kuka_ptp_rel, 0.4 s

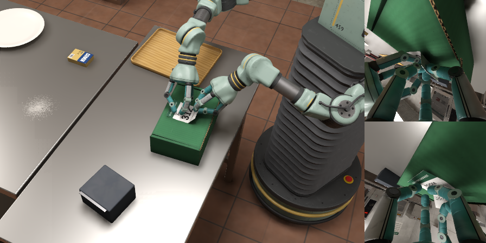R joints 81 31 -77 67 -111 63 64, 729 -137 983, 48 45 -75, -68 73 0, 15, tips 0 -17 146, 9 8 144, -15 9 146. L joints 71 3 -63 76 -165 83 165, 685 -103 995, 62 -37 -70, -34 68 -65, 0, tips 0 11 144, 6 0 145, -5 0 145. Torso joints 369. Base. Camera 1285 592 2019, -39 -51 -77, -81 59 3

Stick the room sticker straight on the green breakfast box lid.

R: PTP_REL {A1 0.21, A2 -0.80, A3 0.98, A4 -6.41, A5 3.38, A6 0.91, A7 -7.27}
R: GRIP(20.9)
R: SET_index({index_x 3.3, index_y 1.1, index_z 1.3})
L: PTP_REL {A1 0.02, A2 -0.09, A3 -0.01, A4 -0.14, A5 0.00, A6 -0.03, A7 -0.02}
L: GRIP(5.5)
